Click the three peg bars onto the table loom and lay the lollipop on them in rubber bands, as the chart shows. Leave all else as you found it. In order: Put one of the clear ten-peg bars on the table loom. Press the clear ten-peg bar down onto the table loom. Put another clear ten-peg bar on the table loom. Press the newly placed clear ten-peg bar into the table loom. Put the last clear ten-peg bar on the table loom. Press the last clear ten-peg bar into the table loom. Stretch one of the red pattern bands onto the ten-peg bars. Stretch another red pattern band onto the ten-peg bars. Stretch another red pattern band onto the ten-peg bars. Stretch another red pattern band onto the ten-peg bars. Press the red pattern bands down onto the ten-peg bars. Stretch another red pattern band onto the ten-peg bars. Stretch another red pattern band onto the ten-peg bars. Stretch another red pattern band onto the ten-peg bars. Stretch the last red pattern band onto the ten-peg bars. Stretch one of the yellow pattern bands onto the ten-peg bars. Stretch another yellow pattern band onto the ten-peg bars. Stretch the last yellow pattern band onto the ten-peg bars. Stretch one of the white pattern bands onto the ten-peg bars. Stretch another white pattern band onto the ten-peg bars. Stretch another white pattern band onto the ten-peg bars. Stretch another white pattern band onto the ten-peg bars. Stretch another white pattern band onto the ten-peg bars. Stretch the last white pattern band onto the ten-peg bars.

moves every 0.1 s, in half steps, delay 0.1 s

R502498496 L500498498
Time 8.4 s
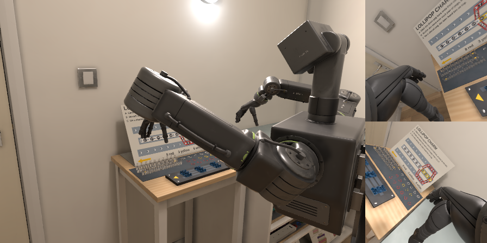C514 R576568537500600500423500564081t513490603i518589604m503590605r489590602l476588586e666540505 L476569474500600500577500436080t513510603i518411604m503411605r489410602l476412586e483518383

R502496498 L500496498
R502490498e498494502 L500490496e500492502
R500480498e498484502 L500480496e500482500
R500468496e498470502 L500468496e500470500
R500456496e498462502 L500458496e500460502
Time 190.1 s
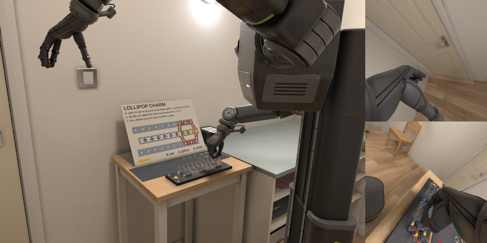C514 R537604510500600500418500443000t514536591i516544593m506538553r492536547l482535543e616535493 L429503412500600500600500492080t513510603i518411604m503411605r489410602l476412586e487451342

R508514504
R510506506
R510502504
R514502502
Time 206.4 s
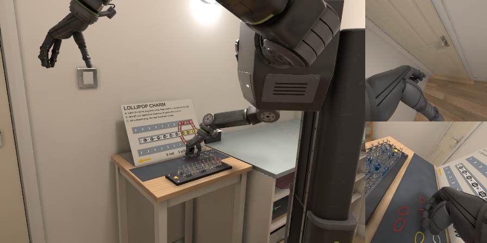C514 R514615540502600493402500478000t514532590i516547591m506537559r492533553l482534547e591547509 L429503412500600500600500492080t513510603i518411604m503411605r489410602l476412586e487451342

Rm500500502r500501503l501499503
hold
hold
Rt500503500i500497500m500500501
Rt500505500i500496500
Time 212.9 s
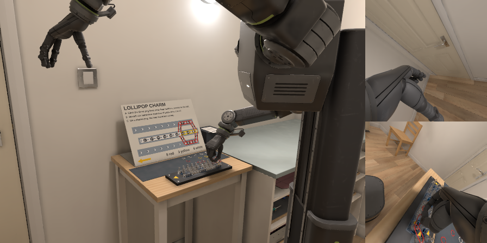C514 R537607510500600500418500443000t515535592i516544593m506538553r492536547l482535543e615534496 L429503412500600500600500492080t513510603i518411604m503411605r489410602l476412586e487451342

R526500508
R526500508
R522502506
R516502504
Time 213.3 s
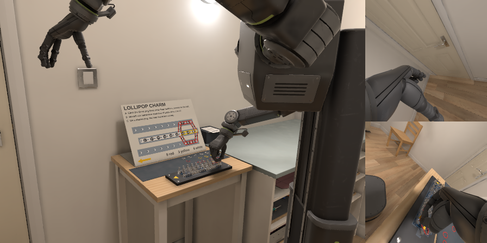C514 R541607511500600500418500443000t514535592i516544593m506538553r492536547l482535543e617533496 L429503412500600500600500492080t513510603i518411604m503411605r489410602l476412586e487451342

R508502506
R502500508
R498500510
R494500514
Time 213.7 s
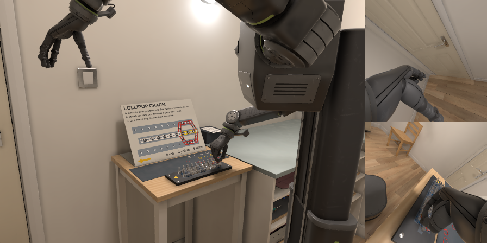C514 R542607512500600500418500443000t515535592i516544593m506538553r492536547l482535543e617532496 L429503412500600500600500492080t513510603i518411604m503411605r489410602l476412586e487451342

R492498516
R492494516500502500500
R492492514500514500500
R494492510500526500500e504510474
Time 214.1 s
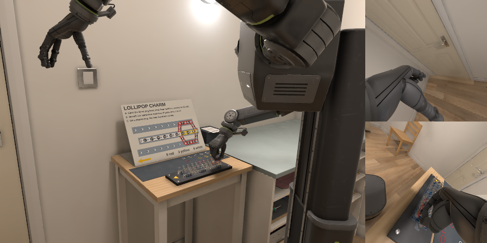C514 R540607515500600500417500444000t515535592i516544593m506538553r492536547l482535543e616533497 L429503412500600500600500492080t513510603i518411604m503411605r489410602l476412586e487451342

R496496504502536502500
R500502496502540502500t501507496i502493496
R502504492500540500500t501505497i501495497
R504506490500538500500i500494496m500499501r500500501l500499501
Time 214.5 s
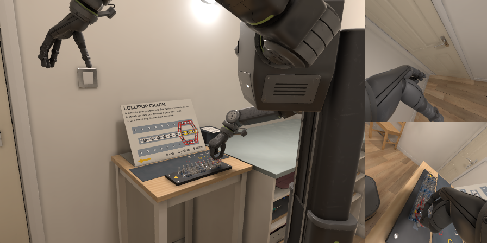C514 R539607515500600500408500461000t516535592i518544593m506538553r492536547l482535543e617534492 L429503412500600500600500492080t513510603i518411604m503411605r489410602l476412586e487451342

R504506492500526500500t499506496
R504506494t500504497i500495497m500499502r500499502l500499502
Rm500500502
Rm500500502r500499502
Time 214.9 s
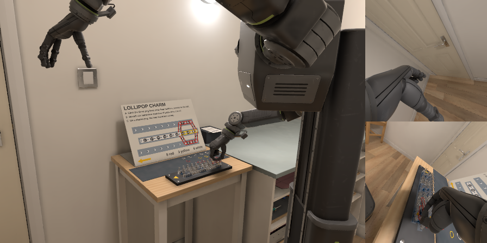C514 R539608514500600500403500474000t514535592i516544593m506537554r492535549l482534544e618535485 L429503412500600500600500492080t513510603i518411604m503411605r489410602l476412586e487451342

Rt501505497l501500501
hold
Rt501506497i501494497
Rt501507496i501494496m500500499r500501499l500500499
Ri502493496r500501498
Rt501508496m500500498l500500498
Rr500501498
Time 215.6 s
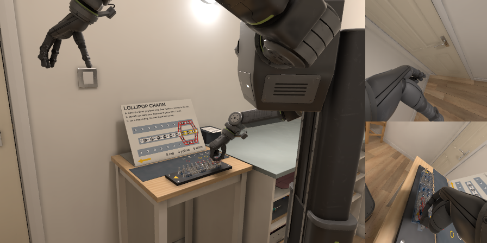C514 R539608514500600500403500474000t516535591i518544592m506537555r492536549l482534544e618535485 L429503412500600500600500492080t513510603i518411604m503411605r489410602l476412586e487451342

Rm500501498l500501499
hold
hold
hold
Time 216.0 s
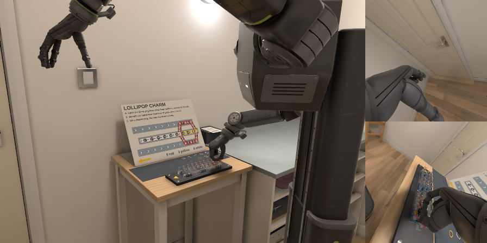C514 R539608515500600500403500475000t517536592i520543592m506538553r492536548l482535543e618536485 L428503412500600500600500492080t513510603i518411604m503411605r489410602l476412586e487451342

hold
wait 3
Rr500500499
Ri497494496
R504502492
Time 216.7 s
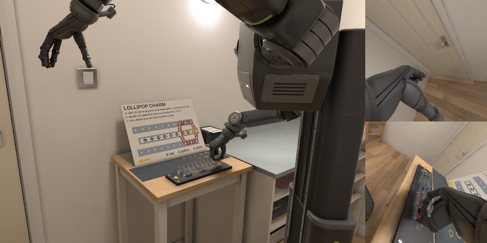C514 R539608515500600500403500475000t517535592i520543592m506538553r492536547l482535543e618535485 L429503412500600500600500492080t513510603i518411604m503411605r489410602l476412586e487451342

R502502494
hold
hold
hold
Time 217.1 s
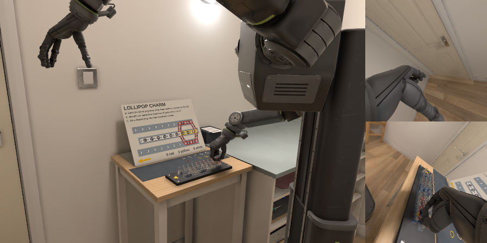C514 R540608514500600500403500474000t514536592i516544592m506538553r492536547l482535543e618535485 L429503411500600500600500492080t513510603i518411604m503411605r489410602l476412586e487451342

R502498500500488500500
R502492502500476500500
R504490502500466500500
R506490502500462502500t501507496
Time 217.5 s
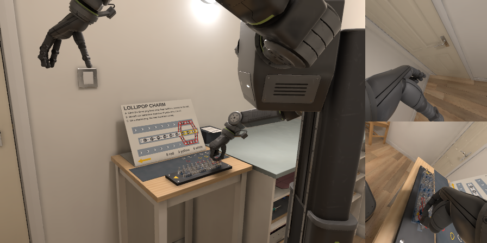C514 R540608514500600500405500469000t514536592i516544592m506538553r492536547l482535543e618535487 L429503412500600500600500492080t513510603i518411604m503411605r489410602l476412586e487451342

R510494496500460502500
R510496490500460500500
R508498484500470500500
R502500484
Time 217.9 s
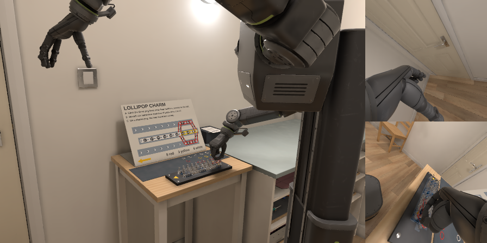C514 R540606514500600500414500449000t514536592i516544593m506538553r492536547l482535543e618532494 L429503412500600500600500492080t513510603i518411604m503411605r489410602l476412586e487451342

R492500484
R486500486
R488500490
Rt501505496i501494496
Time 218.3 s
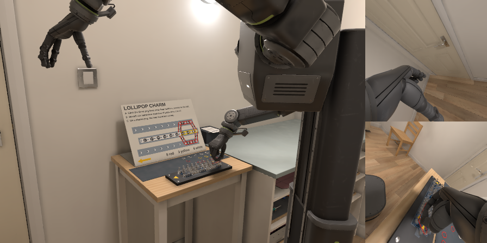C514 R539607511500600500418500443000t514536592i516544593m506538553r492536547l482535543e617533496 L429503412500600500600500492080t513510603i518411604m503411605r489410602l476412586e487451342

R498498498t501504497i501495497m500499501r500499501l500499501
Rm500499503r500499502
Rr500499503l501499502
Rm499500503
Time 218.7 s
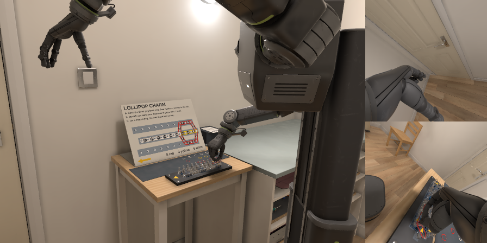C514 R538607511500600500418500443000t514535591i516544592m506537555r492535548l481534544e616533496 L429503412500600500600500492080t513510603i518411604m503411605r489410602l476412586e487451342

hold
Rl500500501
Rm500500501r500500501
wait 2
R506502500
R510502502
R518504502
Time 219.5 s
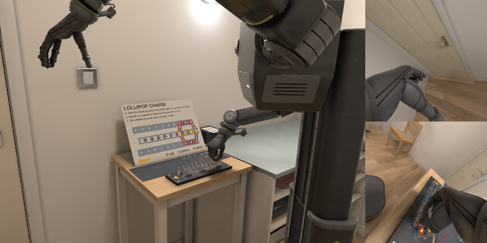C514 R538607511500600500418500443000t514535591i516544592m505537557r492535551l482534546e616533496 L429503412500600500600500492080t513510603i518411604m503411605r489410602l476412586e487451342

R522504504
R520504504
R516502504
R508502506
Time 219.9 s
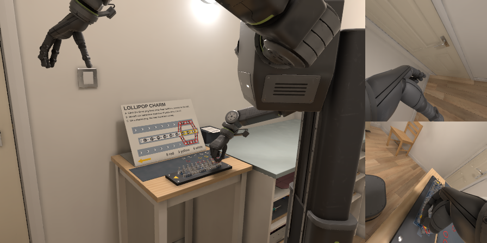C514 R541607511500600500418500443000t514535591i516544592m505537557r492535551l482534546e617532495 L429503412500600500600500492080t513510603i518411604m503411605r489410602l476412586e487451342

R502500508
R496500512t501505497i501494497
R494500514m500500499r500500499l500500499
R494496516t501506497i501493497m500500498r500500498
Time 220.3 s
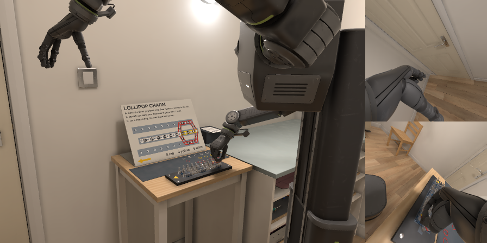C514 R541608512500600500418500443000t514536591i516545592m505537557r492535551l482534546e617532496 L429503412500600500600500492080t513510603i518411604m503411605r489410602l476412586e487451342

R494494516500502500500t501507496i501492496l500501498
R492492514500514500500m500500498r499500498
R492492512500526500500m500500498r499501498
R496496504500536500500l500500499
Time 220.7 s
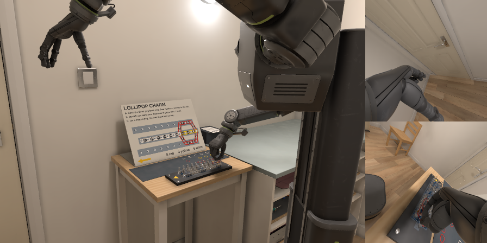C514 R540607515500600500417500445000t514536592i516544593m505537555r492535549l482535544e616533497 L429503412500600500600500492080t513510603i518411604m503411605r489410602l476412586e487451342

R500500498500540500500m500501498
R502504492500540500500t501506497i501494497m500501499
R504506490500538502500t501505497m500500501r500500501l501500500
R504506490500526502500t501506497l501500501
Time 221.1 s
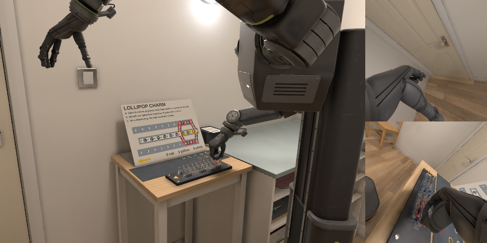C514 R539607515500600500407500464000t514536592i516544593m505538553r491536547l481535543e618534491 L429503412500600500600500492080t513510603i518411604m503411605r489410602l476412586e487451342

R504506494t501504497i501495497m500499502
R502504496m500500502r500499502l500499502
Rm500500502
Rm500500502
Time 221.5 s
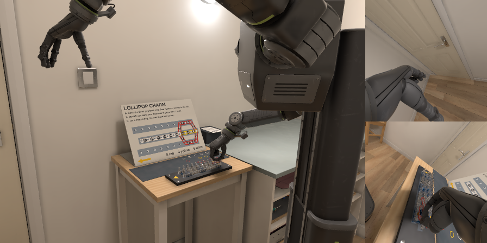C514 R540608514499600500403499474000t514535591i516544592m505537555r491536549l482534544e619535486 L429503412500600500600500492080t513510603i518411604m503411605r489410602l476412586e487451342

Rt501506497
Ri501494497m500500499
Rr500500499l501501499
Rt501507496i501493496r500501498
Rt501508496m500501498l500501498
Rr500501498
hold
Rm500500499
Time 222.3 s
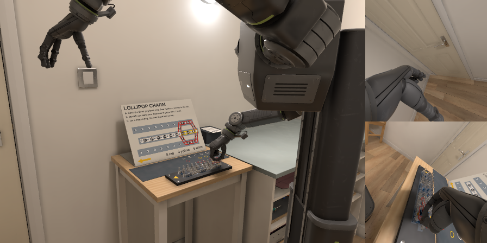C514 R539608514499600500403499475000t514536591i516544592m505538554r491536548l481535543e618535486 L429503412500600500600500492080t513510603i518411604m503411605r489410602l476412586e487451342

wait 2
R500498498500492500500
R498496498500484500500
R494494494500472500500t501507496
R490494488500466500500t501505497i501495497m500500501
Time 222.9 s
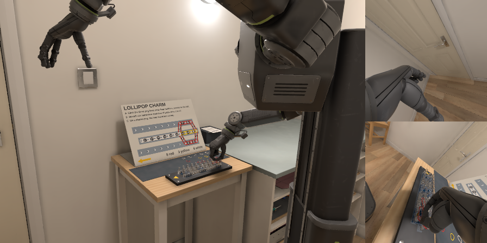C514 R539608514500600500405500470000t514536592i516544592m505538553r491536548l481535543e618534487 L429503412500600500600500492080t513510603i518411604m503411605r489410602l476412586e487451342

R488496482500462500500t501504497m500500502r500499501l501500501e487500538
R488498480500462500500m500499503r500499502l501499502e485502534
R490498478500468500500t501505497
R492498480500476500500
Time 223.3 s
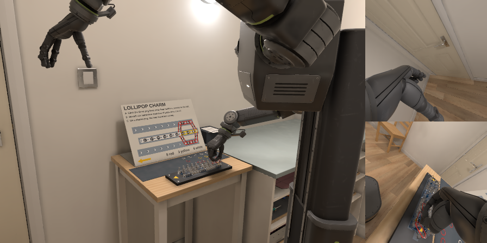C514 R537607511500600500413500450000t514535591i516544592m506537555r491535549l482534544e616534494 L429503412500600500600500492080t513510603i518411604m503411605r489410602l476412586e487451342

R494500482500486500500m500500501r500500501
R496500486l500500501
R496500494m500500501
R496498504
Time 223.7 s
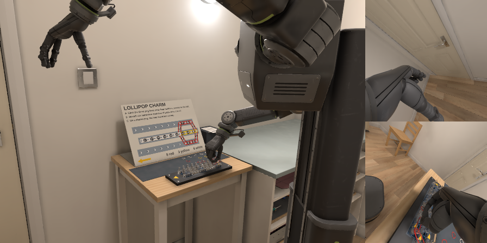C514 R536607508500600500418500443000t514535591i516544592m506537556r492535550l482534546e615534496 L429503412500600500600500492080t513510603i518411604m503411605r489410602l476412586e487451342

hold
R504500506
R512500504
R520498504
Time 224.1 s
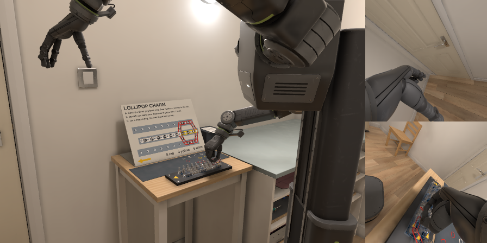C514 R535607509500600500418500443000t514535591i516544592m506537557r492535550l482534546e615535497 L429503412500600500600500492080t513510603i518411604m503411605r489410602l476412586e487451342

R524498506
R526498508
R526502508
R526502506
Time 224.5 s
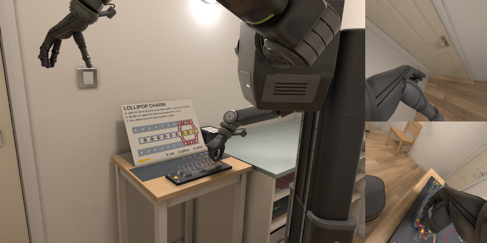C514 R539607511500600500418500443000t514535591i516544592m506537557r492535550l482534546e616533496 L429503412500600500600500492080t513510603i518411604m503411605r489410602l476412586e487451342

R520502506
R516502504
R508502506
R502500508
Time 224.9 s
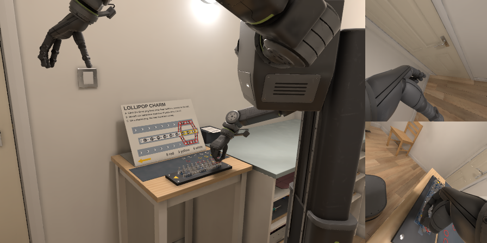C514 R542608511500600500418500443000t514535591i516544592m506537557r492535550l482534546e617532495 L429503412500600500600500492080t513510603i518411604m503411605r489410602l476412586e487451342

R496500512t501505497i501494497
R494500514500502500500t501506497m500500499r500500499l500500499
R494500514500514500500t501506496i501493496m500501498l500501498
R494500512500526500500t501507496i502492496m500500498r500501498
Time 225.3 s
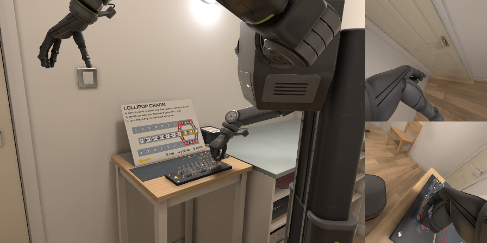C514 R541608513500600500417500444000t514536591i516545592m506537556r492535550l482534545e617532496 L429503412500600500600500492080t513510603i518411604m503411605r489410602l476412586e487451342

R494498510500532500500m500500498
R494496508500534500500m500500498r500501498l500500499
R498498502500538500500
R500500496502540502500t498507496i496495497m500501499
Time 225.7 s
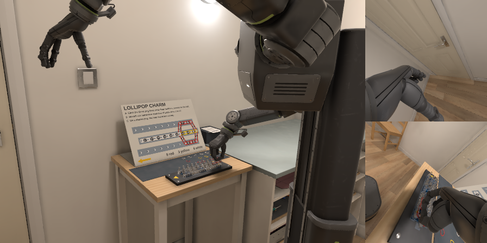C514 R540607515500600500409500459000t518535592i521543592m506537554r492536548l481535544e617533493 L429503412500600500600500492080t513510603i518411604m503411605r489410602l476412586e487451342

R502502492502530502500t498505497i496497498
R502502492t498504497m500500502r500499501l501500501
R502502496500506500500m500499503r500499502l501500502
hold
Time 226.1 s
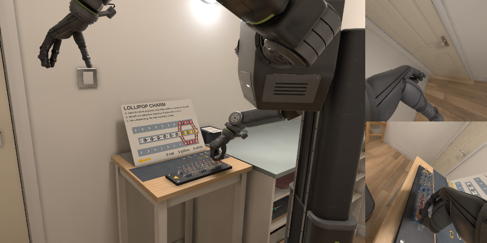C514 R540608514500600500403500474000t514535592i517544593m506538554r492535548l482534544e619534486 L429503412500600500600500492080t513510603i518411604m503411605r489410602l476412586e487451342

Rr500500502l500499502
Rm500500501
R502500498t501505497i500495497
Rt501506497l500500499
Ri501494496m500500499r500500499
Rt501505498i501496498
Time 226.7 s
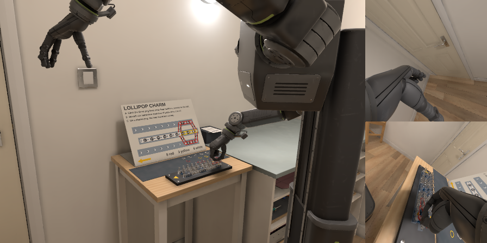C514 R540608514500600500403500475000t514535591i516544592m506537557r492535550l482534546e618534486 L429503412500600500600500492080t513510603i518411604m503411605r489410602l476412586e487451342

hold
Rt500505497
Ri500495497
Rt501506496i501494496
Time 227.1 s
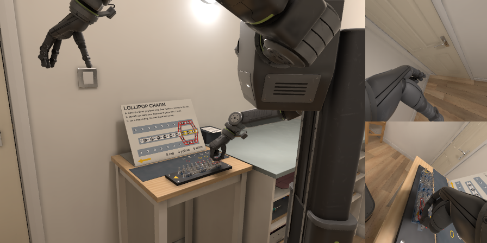C514 R540608514500600500403500475000t514535591i516544592m506537556r492535549l482534545e618534486 L429503412500600500600500492080t513510603i518411604m503411605r489410602l476412586e487451342

Rt501504497i501496497
Rm500500501
Rt500505498r500500501l501500501
R502500496t500503498i500497498m500500502
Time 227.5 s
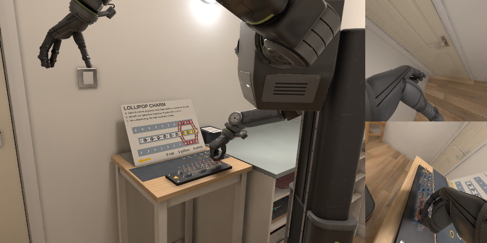C514 R539608514500600500403500475000t515535591i517544592m506537556r492535549l482534545e618534486 L429503412500600500600500492080t513510603i518411604m503411605r489410602l476412586e487451342

R498500494t500497499i499502499m500500503r500500502l501500503
R494500490t500492500i499507500m500500505r500501503l500499503
R492500488t500491500i499509500m500500505r500499505l500499503
R494498486i498509501r500498503l500499502
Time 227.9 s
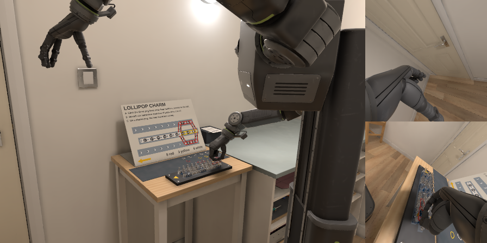C514 R539608514500600500403500475000t515532590i516546591m506537560r492535552l482533548e618535486 L429503412500600500600500492080t513510603i518411604m503411605r489410602l476412586e487451342

R498496484t500494500i498508501r500499503
R500494486i499502500l500500501
R504492488t500499500i500499500
R506494490t500501500
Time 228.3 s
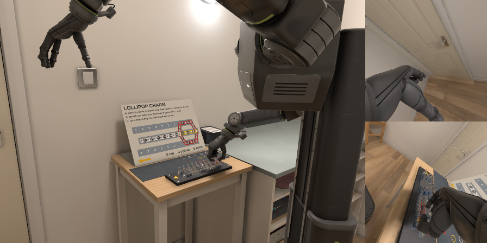C514 R538607511500600500403500475008t515525590i515554592m506537562r492534556l482532549e618535485 L429503412500600500600500492080t513510603i518411604m503411605r489410602l476412586e487451342

R508494490
R506492492
R504486494
R504478496
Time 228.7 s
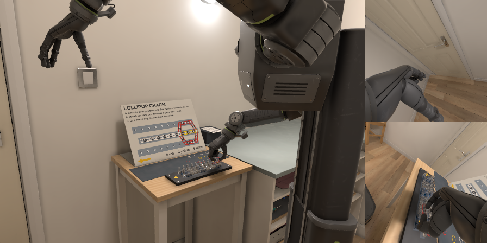C514 R539606510500600500403500475006t515526590i515553592m506537562r492534556l482533550e619534484 L429503412500600500600500492080t513510603i518411604m503411605r489410602l476412586e487451342

R502470498
R502470500
R502476500
R502486500
